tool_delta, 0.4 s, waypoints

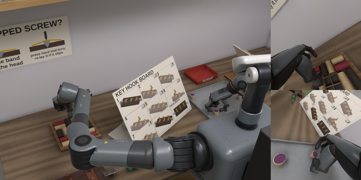R 415 1008 1186, 0 100 -1, -99 0 11, 17, tips 18 23 108, 26 70 109, 6 44 75, -13 40 67. L -313 949 1096, 1 100 0, 59 0 -81, 39, tips 17 -9 116, 27 -85 120, 6 -44 75, -13 -40 67. Base. Camera 1793, 1 60 80, 100 -1 0

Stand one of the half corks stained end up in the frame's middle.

R500500502500500500492t500504500i500492500m500500500r500500500 L500500493500500500487t501490492i499509491m500500499r500500499 B500500500
